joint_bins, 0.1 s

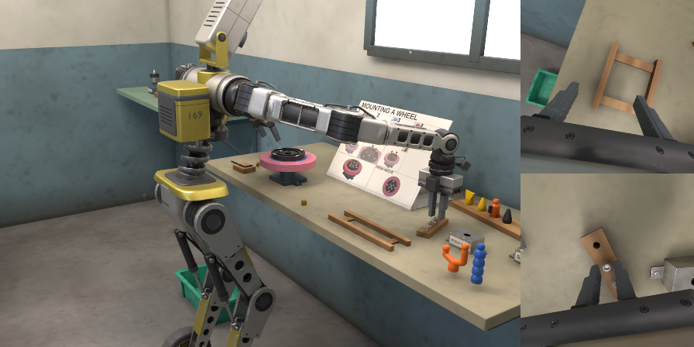R joints 72 70 -83 54 -89 79 -23, 429 -595 44, 0 0 -100, 11 -99 0, 21. L joints 81 69 -97 133 -132 73 77, 417 253 94, 50 5 -87, 9 -100 0, 82. Torso joints 410. Base. Camera -749 -1562 619, 50 81 -30, 85 -52 0

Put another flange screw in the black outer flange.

127 127 128 127 128 127 127 48 128 128 128 128 128 128 128 191 128 128 128 128
